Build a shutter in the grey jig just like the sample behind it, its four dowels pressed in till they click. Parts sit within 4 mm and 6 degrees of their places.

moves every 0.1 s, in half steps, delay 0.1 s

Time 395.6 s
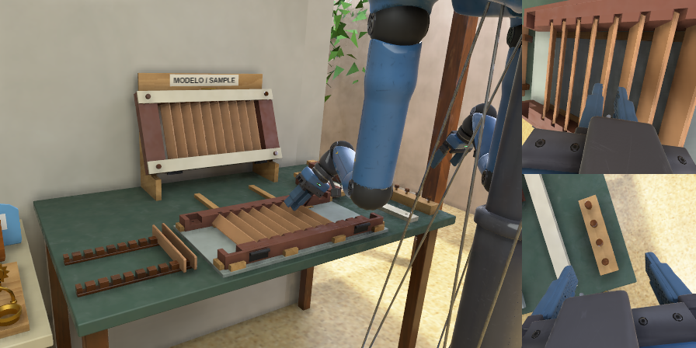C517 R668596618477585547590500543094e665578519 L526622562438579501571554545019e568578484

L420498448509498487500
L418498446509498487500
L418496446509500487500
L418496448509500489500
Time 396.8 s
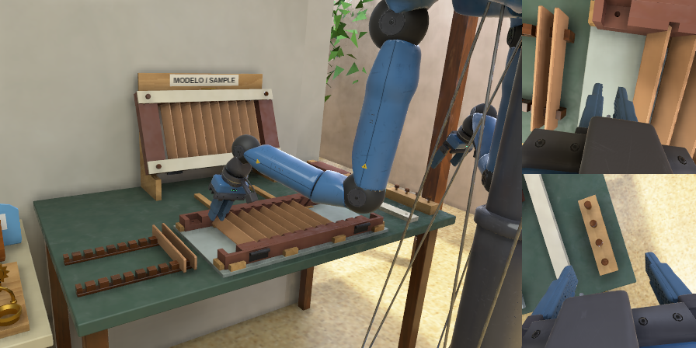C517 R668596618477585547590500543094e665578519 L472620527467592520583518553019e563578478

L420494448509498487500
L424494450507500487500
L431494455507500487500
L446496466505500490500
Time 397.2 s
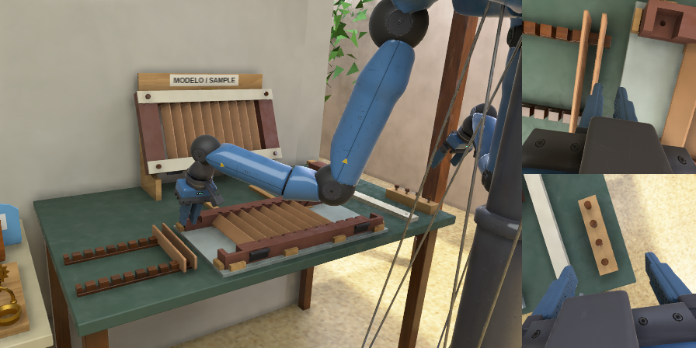C517 R668596618477585547590500543094e665578519 L454619516477594526584505554019e546575481

L464496475502500494500
L483498487
hold
L502498502
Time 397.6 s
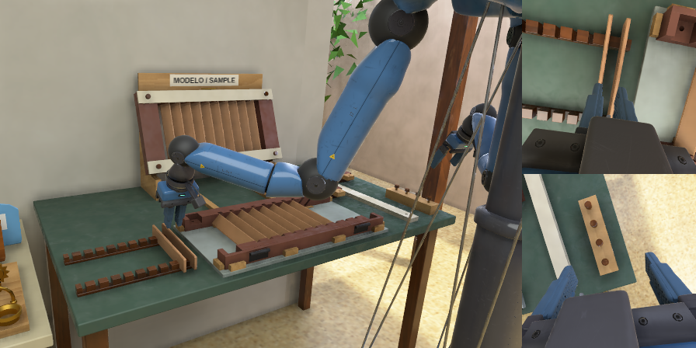C517 R668596618477585547590500543094e665578519 L447618511481594529584500554019e536572481

hold
hold
hold
L494516496
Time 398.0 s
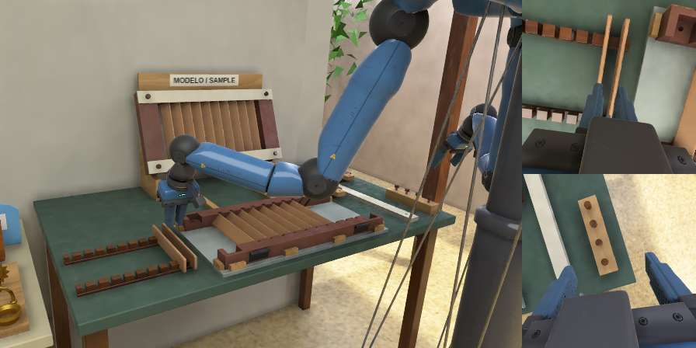C517 R668596618477585547590500543094e665578519 L447618511481594528584500554019e537572481

L489530491
L487540491
L487544491
L492542493
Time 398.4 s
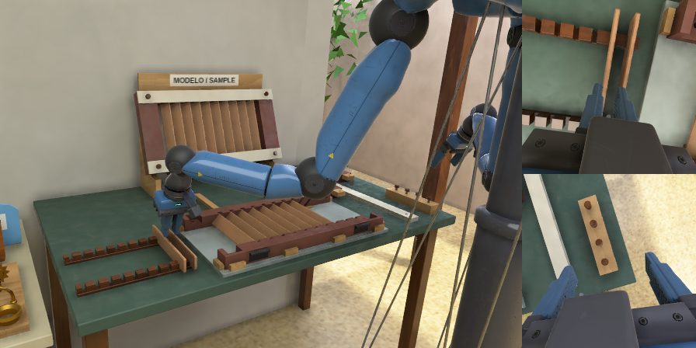C517 R668596618477585547590500543094e665578519 L445626510481594528584500554019e535571480

L498536498500500500481
L500528500
L500520500
hold
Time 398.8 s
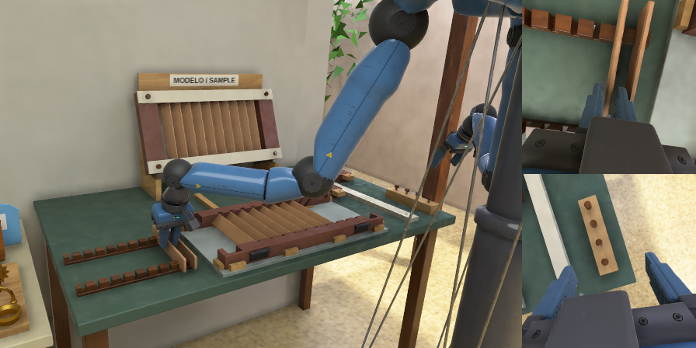C517 R668596618477585547590500543094e665578519 L444633509482594528584500554019e534571480

hold
hold
L500482500
L500462500
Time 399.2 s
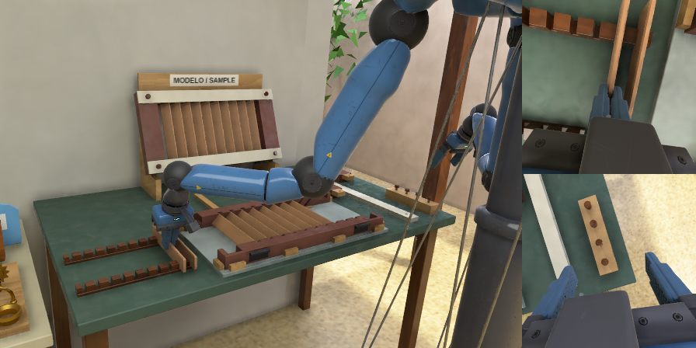C517 R668596618477585547590500543094e665578519 L444633509481594528584500554006e534571480

L500450500
L506444502
L527454516498500504500
L552470532495500508500
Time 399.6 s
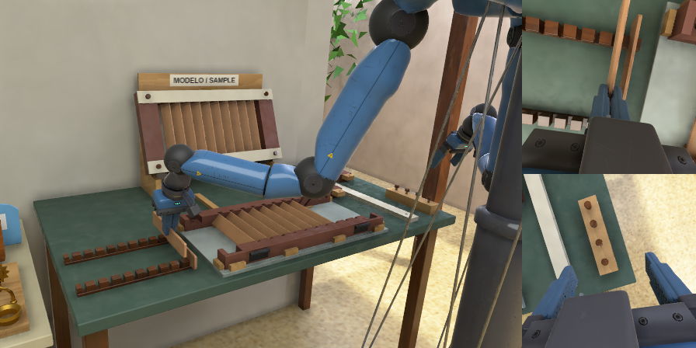C517 R668596618477585547590500543094e665578519 L445622510480594528584501554006e535571480

L569486545493500512500
L580496552493500513500
L584502555493500513500
L582502554491500511500
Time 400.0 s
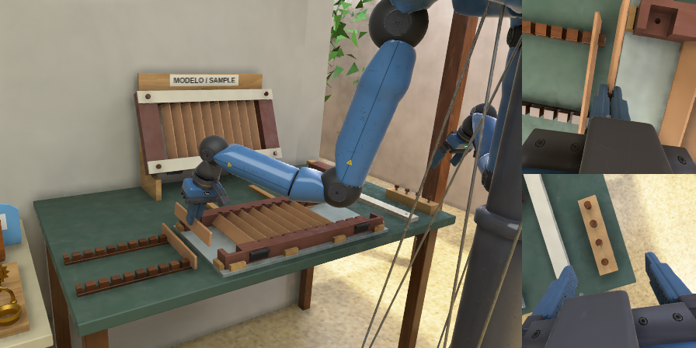C517 R668596618478585547590500543094e665578519 L461619520472593523583512554006e550576481

L580502552491500511500
L582504552493500513500
L582504554493500513500
L582502554493500512500
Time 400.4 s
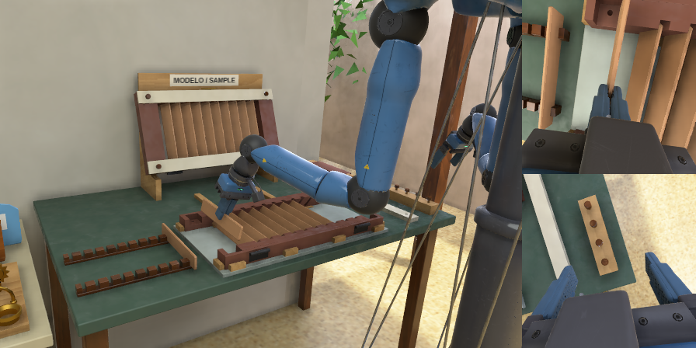C517 R668596618478585547590500543094e665578519 L480620532462591516581524553006e565578477

L582500552493500512500
L582500552491502511500
L582502552491502511500
L580504554493500512500
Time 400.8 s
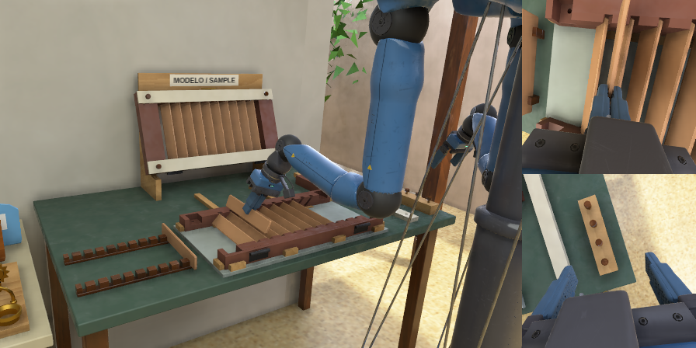C517 R668596618478585547590500543094e665578519 L498620544453588510578536551006e570578473

L580502554493500512500
L582500554491500511500
L582502552491500511500
L582502554491500511500
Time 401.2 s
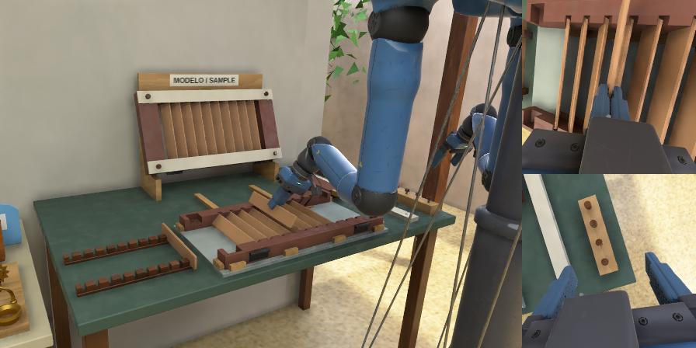C517 R668596618478585547590500543094e665578519 L517620556445583505574546549006e568578475

L582502554491500511500
L582500554491500511500
L582500554491500511500
L582500554491500511500
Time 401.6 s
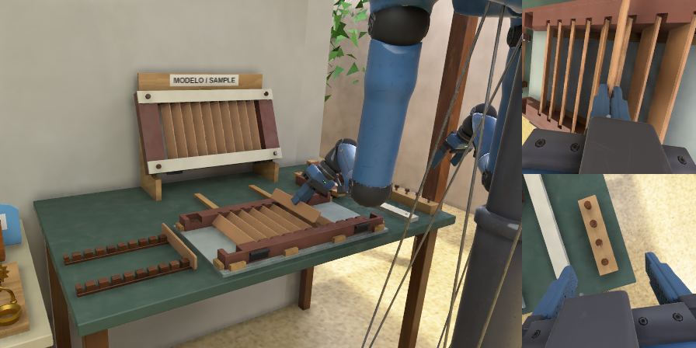C517 R668596618478585547590500543094e665578519 L535621568436577500569557546006e569577487

L582500552491500511500
L582500552491500511500
L578500550491500511500
L573500546493500510500
